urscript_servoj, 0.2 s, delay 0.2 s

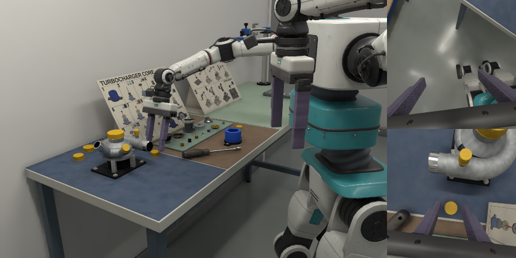R joints 82 46 -97 79 -87 60 -19, 580 -244 36, 19 23 -95, 77 -63 0, 51. L joints -10 121 33 139 -55 79 -122, 268 259 250, 0 0 -100, 0 -100 0, 128. Torso joints 386. Base. Camera 524 954 502, -7 -94 -32, -100 8 -3
servoj([1.4333, 0.7956, -1.7006, 1.3738, -1.5242, 1.0408, -0.3317]) # right
rq_move(153) # right
servoj([-0.1793, 2.1073, 0.5719, 2.4344, -0.9636, 1.3867, -2.1305]) # left
rq_move(0) # left
set_torso([0.386])
set_base([0.000, 0.000, 0.0000])

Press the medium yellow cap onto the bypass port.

servoj([1.3987, 0.7845, -1.7062, 1.3533, -1.5361, 1.0073, -0.3406]) # right
